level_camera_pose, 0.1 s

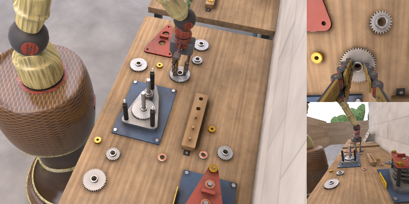R 113 1146 1010, 0 100 0, 96 0 -28, 26. Camera 2018, 0 80 59, 100 0 0
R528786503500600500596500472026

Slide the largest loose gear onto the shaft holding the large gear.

R528784502500600500596500472016
